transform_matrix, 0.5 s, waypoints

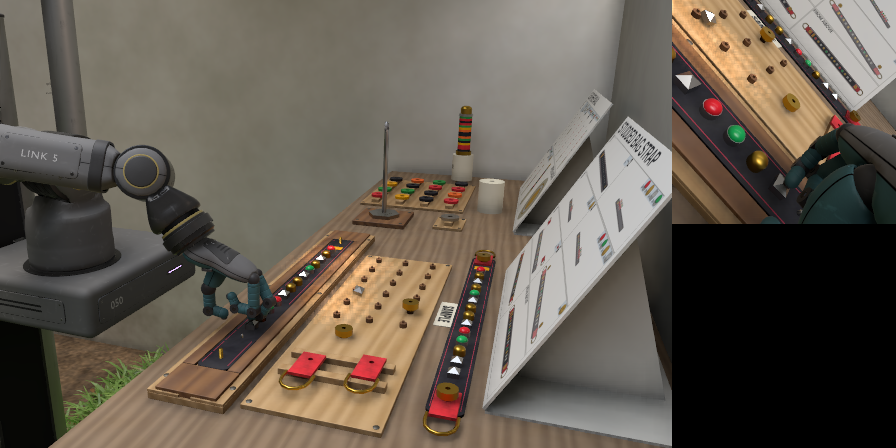R 433 -126 803, 1 0 -100, 100 8 1, 15, tips 14 19 91, 15 57 89, 5 36 62. Base. Camera 778 -741 1140, -32 91 -28, 94 33 1
matrix: -0.076 0.997 0.010 0.433 0.997 0.076 0.000 -0.126 -0.001 0.010 -1.000 0.803; gripper: 0.015; thumb: 0.014 0.019 0.091; index: 0.015 0.057 0.089; middle: 0.005 0.036 0.062
base: 0.000 0.000 0.000

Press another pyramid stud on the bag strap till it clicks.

matrix: -0.075 0.997 0.002 0.434 0.997 0.075 0.000 -0.126 0.000 0.002 -1.000 0.799; gripper: 0.013; thumb: 0.014 0.022 0.091; index: 0.014 0.059 0.092
